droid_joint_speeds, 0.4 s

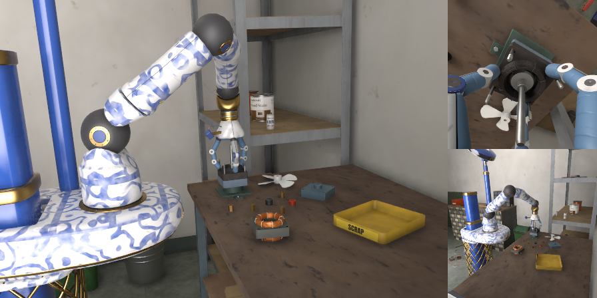R joints 12 49 66 108 -53 61 -14, 425 250 93, 0 -1 -100, 0 100 -1, 71, tips 0 -43 147, 38 22 147, -38 22 147. Torso joints 513. Base. Camera 117 -959 420, 22 95 -21, 97 -24 -5

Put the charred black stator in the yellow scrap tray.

[0.00, 0.00, 0.00, 0.00, 0.00, 0.00, 0.00, 0.66, 0.000, 0.059, -0.018, -0.073, -0.041, -0.028, 0.073, -0.042, -0.030, 0.000, 0.000, 0.000, 0.000]
